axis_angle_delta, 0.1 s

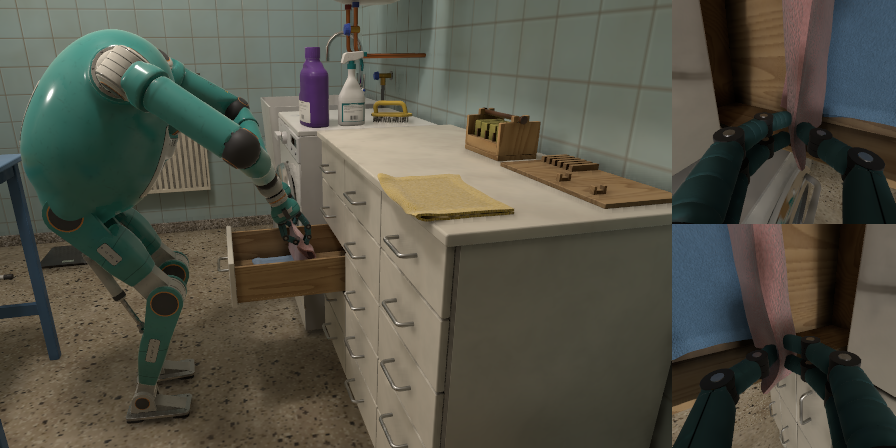R 505 -102 567, 45 0 -89, 89 1 45, 2, tips 0 -13 147, 12 6 147, -12 6 147. L 502 95 568, 44 1 -90, -90 0 -44, 3, tips 0 20 144, 12 0 145, -12 1 146. Base. Camera 309 -1533 1133, 20 92 -34, 98 -21 -1

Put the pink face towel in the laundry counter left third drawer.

right position: -2.0 -0.1 -1.9; rotation: 0.00 1.00 0.00 1.5; gripper: 0.0; thumb: 0.0 2.2 -1.0; index: 0.0 -1.4 -0.6; middle: 0.0 -1.5 -0.7
left position: -1.9 0.0 -1.8; rotation: 0.00 1.00 0.00 1.5; gripper: 0.0; thumb: 0.0 -1.3 -0.5; index: 0.0 1.0 -0.5; middle: 0.0 1.1 -0.6
base: 0.0 0.0 0.0
